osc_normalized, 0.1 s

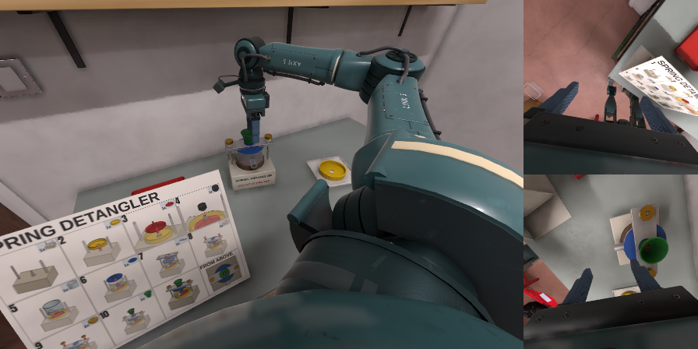R 438 -465 255, 0 1 -100, 79 -61 0, 68. L 463 230 390, 0 0 -100, 0 -100 0, 110. Base. Head -51 41. Camera 81 -65 556, 47 -58 -66, -78 -63 0

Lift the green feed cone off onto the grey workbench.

[0.109, -0.088, -0.025, 0.000, 0.000, 0.000, -0.24, 0.000, 0.000, 0.000, 0.000, 0.000, 0.000, -1.00, 0.000, 0.000, 0.000, 0.000, 0.000]
